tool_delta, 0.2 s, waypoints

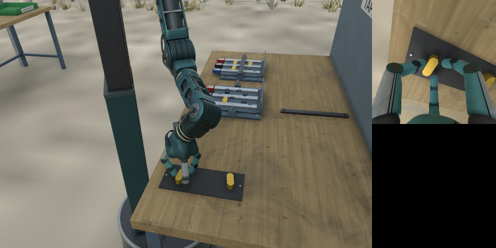R -36 627 646, 0 100 0, 94 0 -34, 38, tips 0 -28 151, 24 14 151, -23 13 150. Base. Camera 651, -2 56 83, 100 4 0

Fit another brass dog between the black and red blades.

R499500499499500499498t500498501i497498501m502499502 B500500500
